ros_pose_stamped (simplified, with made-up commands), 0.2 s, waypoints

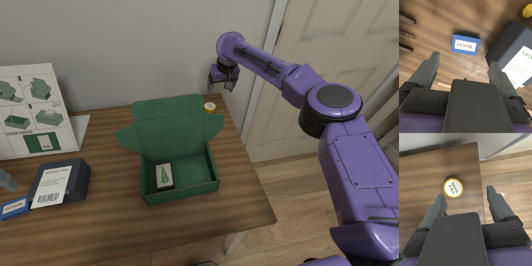R 727 -228 104, 28 0 -96, 1 -100 0, 76. L 426 464 110, 0 0 -100, 23 -97 0, 93. Base. Camera 126 -16 570, 64 -13 -76, -21 -98 0
right_pose: {position: {x: 0.7273, y: -0.2277, z: 0.1045}, orientation: {x: -0.990, y: -0.005, z: -0.140, w: 0.001}}
right_gripper: {position: 0.0764}
left_pose: {position: {x: 0.4264, y: 0.4639, z: 0.1102}, orientation: {x: -0.993, y: -0.118, z: 0.001, w: 0.001}}
left_gripper: {position: 0.0925}
base: {forward: 0.0000, left: 0.0000, turn_left: 0.000}

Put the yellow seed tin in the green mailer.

right_pose: {position: {x: 0.7290, y: -0.2106, z: 0.0743}, orientation: {x: -0.990, y: -0.005, z: -0.139, w: 0.001}}
left_pose: {position: {x: 0.4267, y: 0.4639, z: 0.1100}, orientation: {x: -0.993, y: -0.118, z: 0.001, w: 0.001}}
